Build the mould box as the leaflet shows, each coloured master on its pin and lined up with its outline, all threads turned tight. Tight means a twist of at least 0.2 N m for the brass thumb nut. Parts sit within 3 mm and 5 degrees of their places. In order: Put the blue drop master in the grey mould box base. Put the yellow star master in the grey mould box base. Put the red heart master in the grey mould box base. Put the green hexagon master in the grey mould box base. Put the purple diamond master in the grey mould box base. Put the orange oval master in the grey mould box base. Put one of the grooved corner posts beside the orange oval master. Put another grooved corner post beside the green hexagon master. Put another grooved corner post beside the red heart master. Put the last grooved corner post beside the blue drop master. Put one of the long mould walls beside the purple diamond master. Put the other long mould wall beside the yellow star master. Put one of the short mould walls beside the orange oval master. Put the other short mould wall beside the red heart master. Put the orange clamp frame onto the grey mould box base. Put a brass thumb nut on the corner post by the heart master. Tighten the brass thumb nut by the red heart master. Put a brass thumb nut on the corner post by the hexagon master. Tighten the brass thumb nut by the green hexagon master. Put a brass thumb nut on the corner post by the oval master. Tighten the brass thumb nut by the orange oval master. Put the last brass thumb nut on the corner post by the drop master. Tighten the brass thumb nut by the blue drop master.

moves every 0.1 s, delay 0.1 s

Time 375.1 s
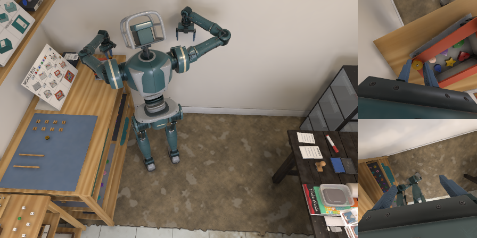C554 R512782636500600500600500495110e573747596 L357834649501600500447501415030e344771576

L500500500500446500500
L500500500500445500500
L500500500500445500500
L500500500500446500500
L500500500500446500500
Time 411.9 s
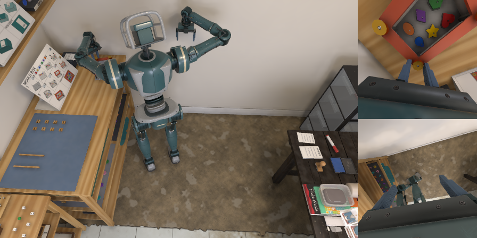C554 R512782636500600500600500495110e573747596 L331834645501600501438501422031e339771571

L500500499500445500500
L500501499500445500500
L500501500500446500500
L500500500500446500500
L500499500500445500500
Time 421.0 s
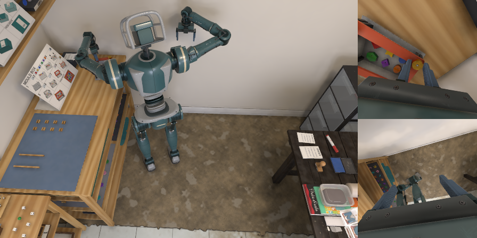C554 R512782636500600500600500495110e573747596 L330834645501600501451500587029e339773570

L500500500500540500500
L500500500500548500500
L499500500500549500495
L499500500500549500500
L499500501500549500500
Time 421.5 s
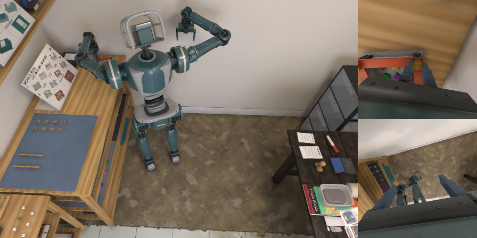C554 R512782636500600500600500495110e573747596 L331834644501600500519499598024e339773570

L500500501500549500500
L500500501501549500500
L500500501501549500500
L500500502501549500500
L500499502501549500500
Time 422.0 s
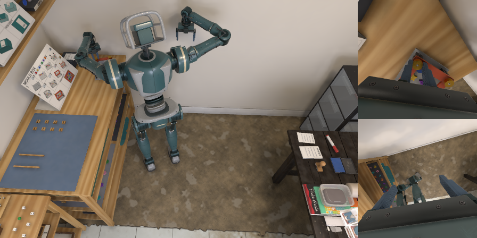C554 R512782636500600500600500495110e573747596 L330834644501600500590499543024e339772570

L500499502501549500500
L501499502501549500500
L501499502501549499500
L501499502501549499500
L501499502500547500500
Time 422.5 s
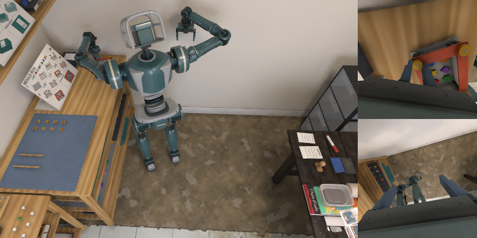C554 R512782636500600500600500495110e573747596 L330834644501600500589499454024e339772570

L501499502500537500500
L502499501501526499500
L500500500500492500500
hold
hold
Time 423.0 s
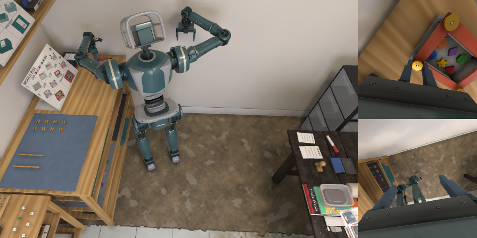C554 R512782636500600500600500494110e573747596 L330834644501600500559500419025e339771570

hold
hold
L500500500500506500500
L500500500500511500500
L500500500500509500500
L500500500500505500500
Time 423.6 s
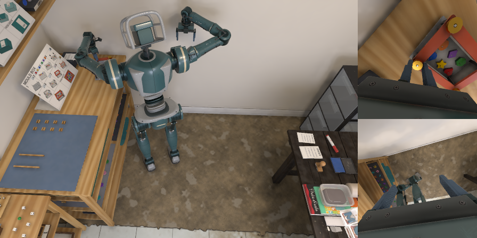C554 R512782636500600500600500495110e573747596 L330834644501600500557500418025e339771571

hold
hold
L500500500500501500510
hold
hold
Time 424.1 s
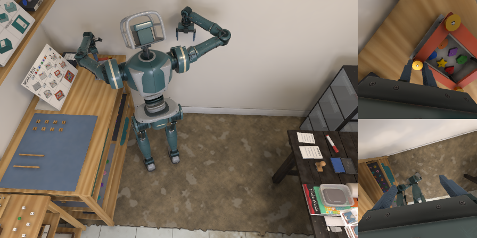C554 R512782636500600500600500495110e573747596 L330834644501600500555500416030e339771571

hold
L500495500
L500486500
L505477495
L513471486
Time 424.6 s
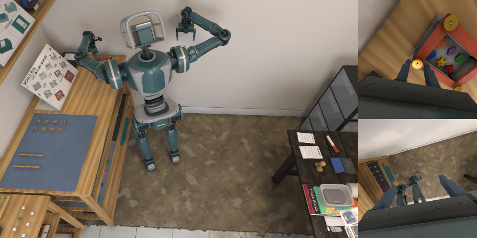C554 R512782636500600500600500495110e573747596 L330831644501600500554500416035e339770570

L521469479500500500540
L526469473500500500540
L526474473500500500540
L521481478499500500540
L515487485499500500537
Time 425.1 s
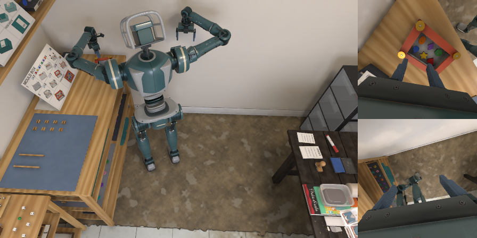C554 R512782636500600500600500495110e573747596 L341815633500600501554501416053e330764559

L510492491
L506495494
L504496496
L503498498
hold
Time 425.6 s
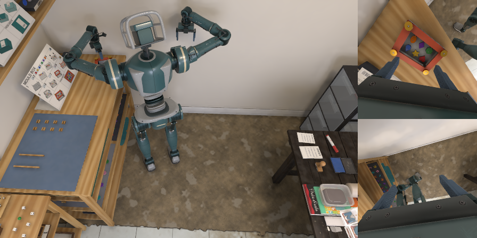C554 R512782636500600500600500495110e573747596 L347811627500600500554500416090e328763556

L500500500
hold
hold
hold
hold
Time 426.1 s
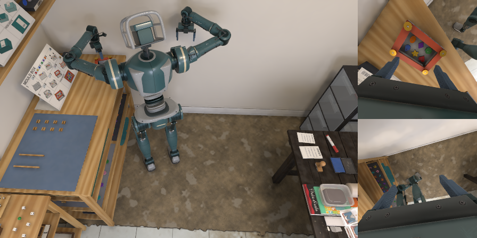C554 R512782636500600500600500495110e573747596 L347810627500600500554500416090e328763555

hold
hold
hold
hold
hold
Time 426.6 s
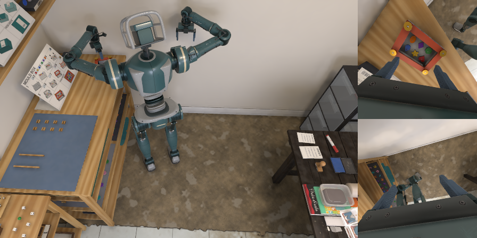C554 R512782636500600500600500495110e573747596 L347810627500600500554500416090e328763555

done
